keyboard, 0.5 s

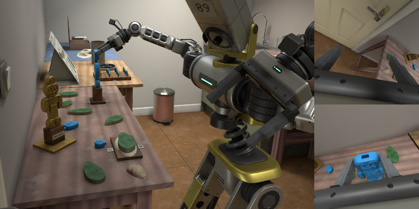R -271 265 1463, -82 50 -26, -28 4 96, 56. L 139 198 506, -73 68 -9, -43 -34 84, 110. Base. Camera 514, 1 33 94, 100 -4 0

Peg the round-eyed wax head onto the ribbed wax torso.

R> f12 s1 x10
